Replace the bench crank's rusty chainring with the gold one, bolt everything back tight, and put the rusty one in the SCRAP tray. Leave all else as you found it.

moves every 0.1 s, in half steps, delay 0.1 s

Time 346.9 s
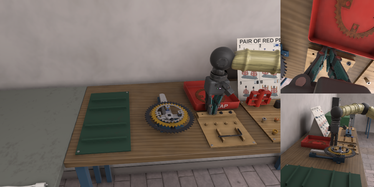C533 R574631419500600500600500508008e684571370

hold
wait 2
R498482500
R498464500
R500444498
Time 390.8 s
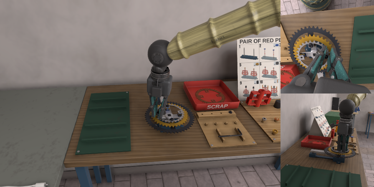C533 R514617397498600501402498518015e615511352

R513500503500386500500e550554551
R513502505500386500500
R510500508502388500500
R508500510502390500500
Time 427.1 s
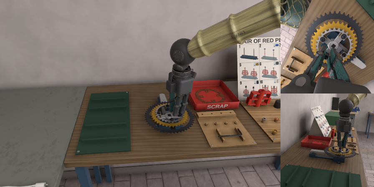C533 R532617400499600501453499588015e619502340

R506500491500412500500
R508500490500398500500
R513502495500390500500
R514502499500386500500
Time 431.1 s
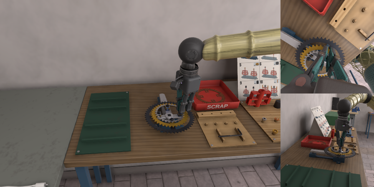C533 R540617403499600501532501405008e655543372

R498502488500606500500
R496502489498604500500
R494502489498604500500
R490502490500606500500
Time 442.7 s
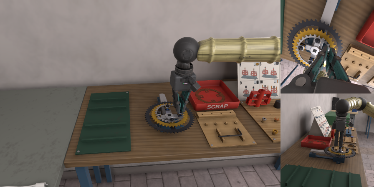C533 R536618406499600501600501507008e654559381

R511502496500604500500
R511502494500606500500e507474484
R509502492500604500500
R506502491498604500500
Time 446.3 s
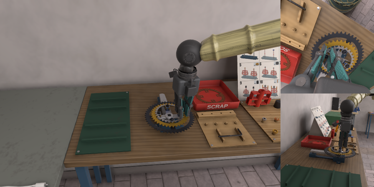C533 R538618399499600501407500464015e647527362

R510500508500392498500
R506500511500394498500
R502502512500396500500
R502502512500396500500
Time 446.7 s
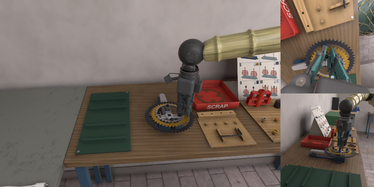C533 R539617401499600501462501407015e654538368

R501500512500396500500
R497500513500396500500
R494500511500396500500
R494500509500398498500
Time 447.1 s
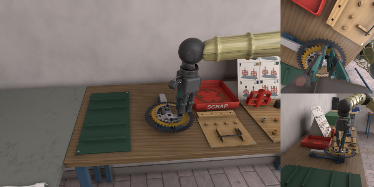C533 R540618404499600501539501408015e656547373

R490500508500396500500
R487500507500396500500
R489500506502396500500
R488502502502396500500
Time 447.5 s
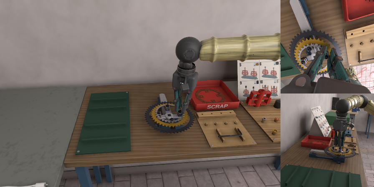C533 R538618406499600501593501462015e655555378

R485500499500396500500
R485500497500396500500
R487500495500394500500
R490500492502394500500e493532516
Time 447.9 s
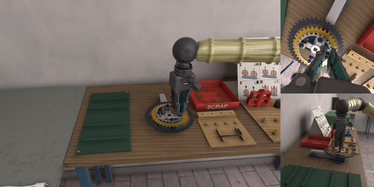C533 R535618406499600501592501539015e654561381

R492500493500420500500
R495502497500464500485
R498502498500494500500
R500502500500506500500
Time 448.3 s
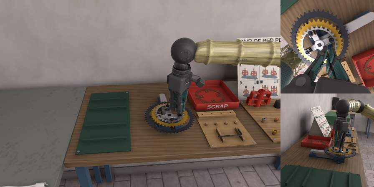C533 R533618405499600501565500576008e653565384

R503502503500536500500
R508502507500576500500
R511502506500600500500
R513502503500608500500
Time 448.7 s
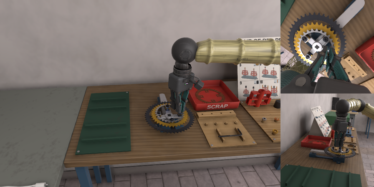C533 R535618405499600501589501546008e653563383

R513502501500608500500
R512502499500604498500e507476486
R512502498500602498500
R511502494500602500500
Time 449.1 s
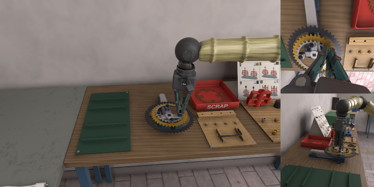C533 R538618406499600501595501468008e655557379

R509502492500604500500
R506502491498604500500
R506502489498604500500
R502502489500602500500
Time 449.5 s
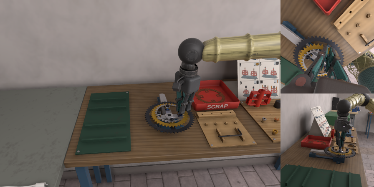C533 R540618404498600501545501411008e656550375

R499502488500602498500
R498502488500604498500
R496502489500604500500
R494502489500604500500e484464481
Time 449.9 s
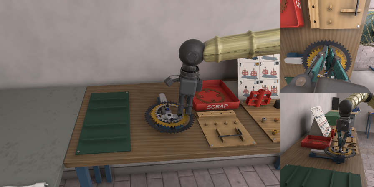C533 R540618401499600501469501405008e655541370

R490502490498606500500e479460480
R488502492498606500500e472454475
R487502495500606500500e467450472
R487502497500594500500e468456474
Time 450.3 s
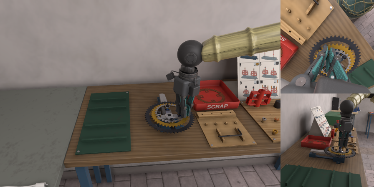C533 R538618399499600501410499456008e650532365

R492502500500554500500e481476486
hold
R500502500500502500500
hold
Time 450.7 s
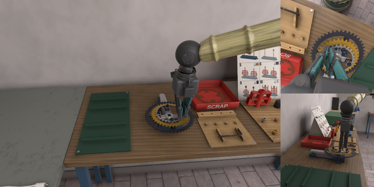C533 R537618398499600501401499489008e646526362

hold
R496502501500530500500
R492502502500560500500
R490502502500572500500
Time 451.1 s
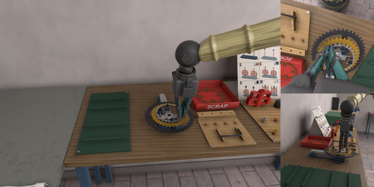C533 R536618398499600501400499505008e645525361

R491502504500574500500
R491502504500574500500
R491502506500574500500
R491502506500574500500
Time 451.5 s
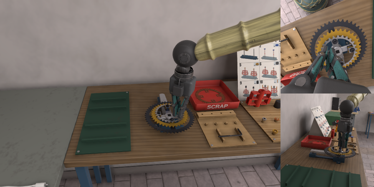C533 R534618399499600501417498556008e638517355

R493502508500570500500
R495502505500544500500
hold
R498502500500502500500
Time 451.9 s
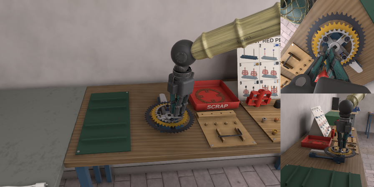C533 R533618400499600501446499584008e631511350

hold
R498502500500500500510
R498500500500500500506
hold
R500498498
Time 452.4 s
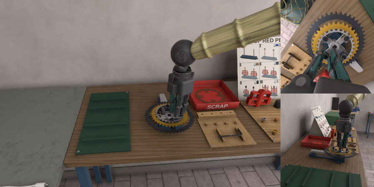C533 R533618400499600501447499585017e631511350

R500496498500498500500
R497488497500496500500
R494482493500492500500
R488486482500480500500
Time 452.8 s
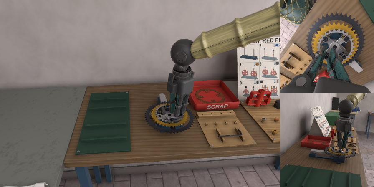C533 R533617400499600501446499584015e631511350

R481494469500464500500
R472500457500450500500
R467502452500446500500
R473500459500454500500
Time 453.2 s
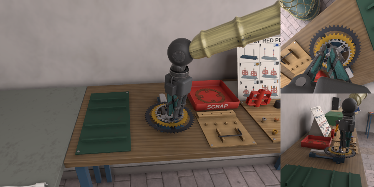C533 R529615393499600501426499568015e632512351

R482500471500468500500
R493500487500484500500
R497500497
hold
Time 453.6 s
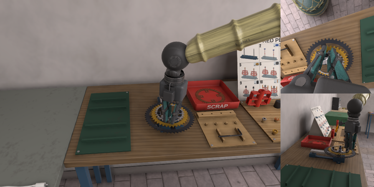C533 R525615387500600501412499547015e631513353

hold
R500510500498500502500
R500520500
R500516500
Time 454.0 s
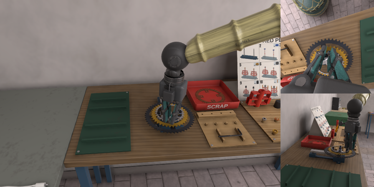C533 R524616387499600501412499547015e631514353

hold
hold
R500500500500502500485
R500500500
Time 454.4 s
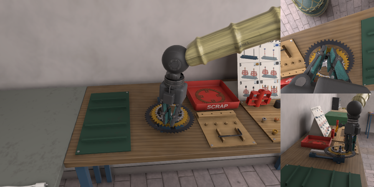C533 R524618387498600500412498547015e631514354

hold
hold
hold
hold
R496502501500530500500
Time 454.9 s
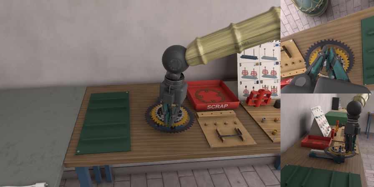C533 R524618387498600500412498548008e631514354

R493502504498560500500
R491502506498572498500
R493502506500570500500
R495502505502546500500
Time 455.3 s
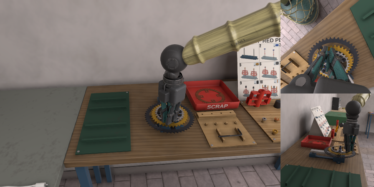C533 R523618388499600499439500579008e626510350

hold
hold
R500500500500500500510
R500498500500500500506
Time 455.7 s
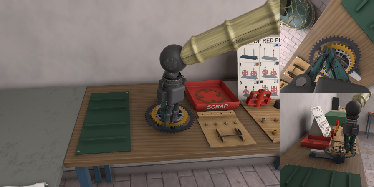C533 R523618388499600500450499587009e622507347

hold
R500496498500500500497
R500478498
R502454498500500500519e526500499
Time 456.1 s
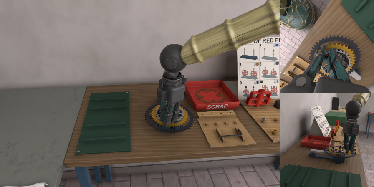C533 R523617388499600500450499587016e623507346

R511434494e546502496
R524424489500500500538e565510498
R535414482e574508492
R542406479498500500540e582512493
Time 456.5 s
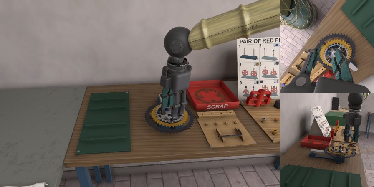C533 R526602386499600501450499587057e632507345

R546404476498500500531e576508484
R544410478500500500535e566508482
R535426482e548506486
R524448487e534510497
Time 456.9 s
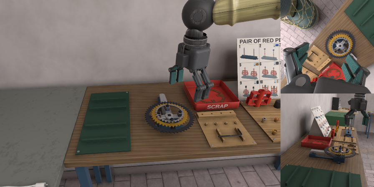C533 R536582381498600501450498587112e648509342

R513474493e517510504
hold
hold
hold
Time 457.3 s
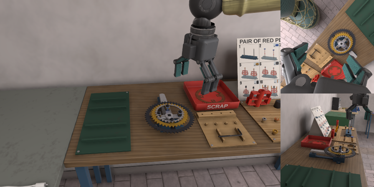C533 R539577380498600500450499587112e654511342

hold
hold
hold
hold
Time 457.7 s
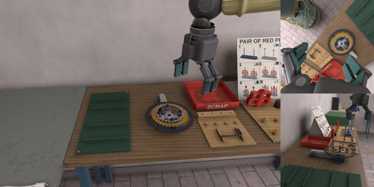C533 R539577380498600500450499587112e653511342

hold
hold
hold
hold
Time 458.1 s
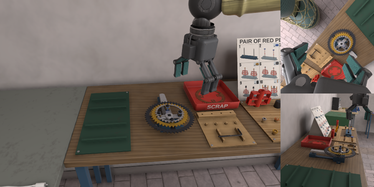C533 R539577380498600500450499587112e653511342

done
